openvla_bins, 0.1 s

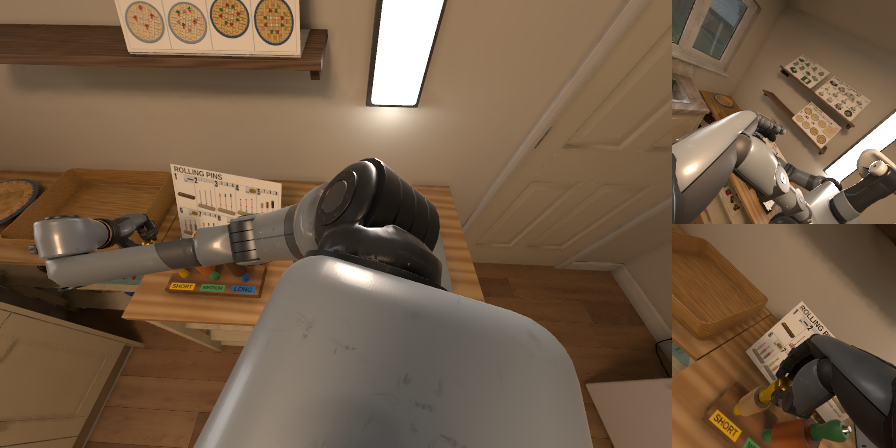R -524 52 666, 1 58 81, -8 -81 58, 17, tips 17 31 123, 25 63 124, 6 66 124, -13 42 57. L -206 254 -185, 55 -50 66, 82 47 -33, 96, tips 17 13 122, 29 -106 123, 6 -107 125, -18 -107 121. Base. Head -71 54. Camera 835, 0 -59 -81

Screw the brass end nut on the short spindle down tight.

128 128 128 128 128 128 6 128 128 128 128 128 128 128 128 128 128 128 128 128 128 128 128 128 128 255 128 128 128 128 128 128 128 128 128 128 128 128 128 128 128 128 128
